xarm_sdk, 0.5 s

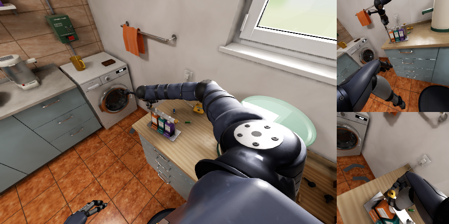R 632 -394 177, 0 0 -100, 55 -83 0, 11, tips 14 28 124, 15 63 126, 7 45 62, -10 43 56, -22 42 51. L 303 120 145, -18 -29 -94, -66 74 -10, 96, tips 15 12 123, 21 -106 124, 4 -106 125, -13 -107 122, -28 -104 102. Base. Head -44 47. Camera 107 -55 778, 49 -47 -73, -69 -72 0
right.set_servo_cartesian([632.1, -394.5, 177.0, -179.9, -0.3, 33.6])
right.set_gripper_position(94)
right.move_thumb(14.2, 28.2, 124.0)
right.move_index(15.2, 62.6, 125.5)
right.move_middle(6.8, 45.1, 62.3)
right.move_ring(-10.4, 43.3, 55.6)
right.move_little(-22.0, 41.7, 51.2)
left.set_servo_cartesian([303.3, 120.2, 145.2, -173.7, -18.7, -140.2])
left.set_gripper_position(850)
left.move_thumb(15.0, 12.0, 123.1)
left.move_index(21.1, -105.7, 124.2)
left.move_middle(4.0, -106.2, 125.3)
left.move_ring(-12.5, -106.9, 121.5)
left.move_little(-28.1, -104.4, 102.2)
base.move(0.0, 0.0, 0.0)
head.move(-43.9, 47.1)

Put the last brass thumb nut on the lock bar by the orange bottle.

right.set_servo_cartesian([632.0, -394.6, 175.0, -179.8, -0.2, 33.6])
right.set_gripper_position(117)
right.move_thumb(1.7, 27.5, 124.1)
right.move_index(27.8, 63.6, 125.5)
right.move_middle(6.9, 45.1, 65.5)
right.move_ring(-10.4, 41.9, 58.7)
right.move_little(-22.1, 40.7, 53.4)
left.set_servo_cartesian([303.7, 119.9, 145.1, -173.8, -18.7, -140.1])
